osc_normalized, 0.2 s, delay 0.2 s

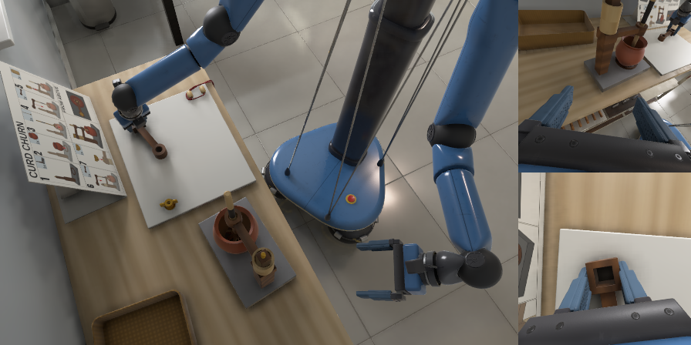R 536 -531 31, -7 -34 -94, -98 21 0, 44. L 558 288 212, 42 -71 -57, -86 -50 -1, 94. Base. Camera 822 215 1054, -34 -28 -90, -61 80 -2

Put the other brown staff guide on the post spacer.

[-0.001, 0.014, 0.093, -0.001, -0.001, -0.014, 0.29, 0.000, 0.000, 0.000, 0.000, 0.000, 0.000, -1.00, 0.000, 0.000, 0.000]
